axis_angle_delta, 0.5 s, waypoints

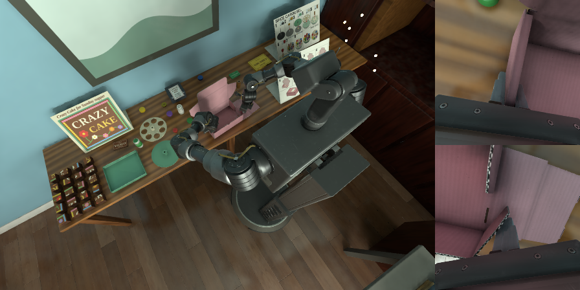R 512 -143 40, 16 0 -99, 46 -88 7, 0. L 554 136 21, 38 0 -93, -1 -100 -1, 9. Base. Camera -62 404 1219, 36 -19 -91, -58 -81 -6

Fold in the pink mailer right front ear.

right position: -1.5 8.5 -0.9; rotation: 0.07 0.50 -0.86 13.2
left position: 0.0 0.4 -1.1; rotation: 0.56 -0.69 -0.46 1.1; gripper: 0.8
base: 0.0 0.0 0.0
